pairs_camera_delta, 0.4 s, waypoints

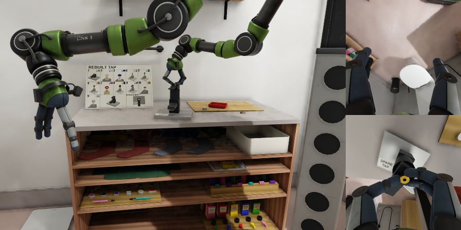R 10 -160 1348, 0 97 24, 94 -8 34, 7, tips 0 -13 128, 12 10 129, -12 12 130. L -295 60 628, -1 97 24, 81 15 -56, 126, tips 0 75 145, 12 -74 147, -12 -74 147. Base. Camera 344, 1 -97 -24

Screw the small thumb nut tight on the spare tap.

R: position x=-1 y=+0 z=+0 rotation rx=-0.2 ry=+39.2 rz=+10.2 grip=-1 thumb thumb_x=+0 thumb_y=+0 thumb_z=+1 index index_x=+0 index_y=+0 index_z=+1 middle middle_x=+0 middle_y=-2 middle_z=-1 | L: position x=+0 y=+0 z=+0 | base forward=+0 left=+0 turn_left=+0.0
